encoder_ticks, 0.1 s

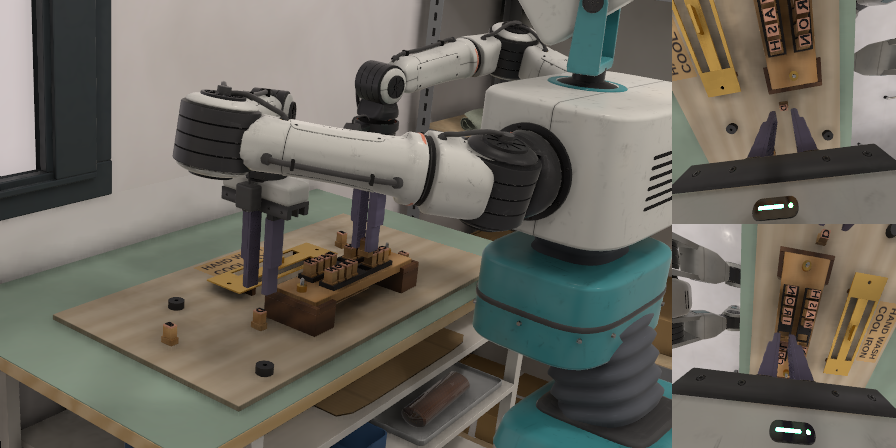R joints 104 10 -99 97 103 -82 -10, 396 16 116, 0 0 -100, 100 8 0, 15. L joints 101 49 -103 110 95 -83 -27, 430 217 86, 0 0 -100, -100 -5 0, 27. Torso joints 358. Base. Camera -451 1110 615, 61 -73 -32, -75 -66 8
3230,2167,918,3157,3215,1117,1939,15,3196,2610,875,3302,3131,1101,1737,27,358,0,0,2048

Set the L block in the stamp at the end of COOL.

3221,2165,902,3160,3205,1135,1941,8,3172,2608,861,3303,3104,1126,1743,27,358,0,0,2048
